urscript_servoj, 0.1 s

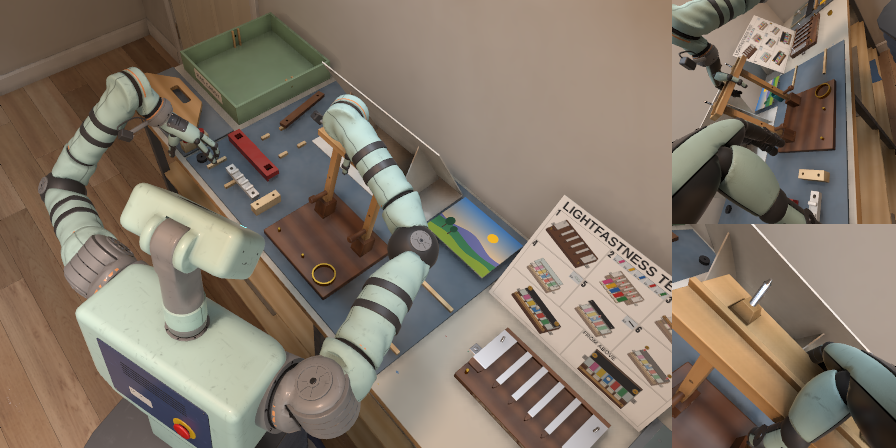R joints 102 26 -57 68 106 -124 121, 597 4 245, -19 11 -98, 92 -32 -22, 47, tips 14 5 104, 18 64 105, 4 65 104. L joints 36 69 16 115 147 -124 21, 409 322 263, 5 3 -100, -42 91 1, 81, tips 12 9 104, 18 -88 105, 4 -88 105. Torso joints 203. Base. Camera -150 -394 1192, 50 30 -81, 53 -85 1
servoj([1.7753, 0.4511, -1.0016, 1.1909, 1.8580, -2.1689, 2.1161]) # right
rq_move(107) # right
set_thumb([0.014, 0.005, 0.104]) # right
set_index([0.018, 0.064, 0.105]) # right
set_middle([0.004, 0.065, 0.104]) # right
servoj([0.6205, 1.2124, 0.2836, 2.0136, 2.5682, -2.1675, 0.3668]) # left
rq_move(0) # left
set_thumb([0.012, 0.009, 0.104]) # left
set_index([0.018, -0.088, 0.105]) # left
set_middle([0.004, -0.088, 0.105]) # left
set_torso([0.203])
set_base([0.000, 0.000, 0.0000])

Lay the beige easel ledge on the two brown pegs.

servoj([1.7710, 0.4505, -1.0037, 1.1959, 1.8487, -2.1645, 2.1153]) # right
rq_move(134) # right
set_thumb([0.014, 0.011, 0.105]) # right
set_index([0.018, 0.061, 0.105]) # right
set_middle([0.004, 0.067, 0.104]) # right
servoj([0.6222, 1.2125, 0.2821, 2.0120, 2.5681, -2.1677, 0.3666]) # left
set_thumb([0.013, 0.009, 0.103]) # left
set_base([0.000, 0.000, 0.0002])
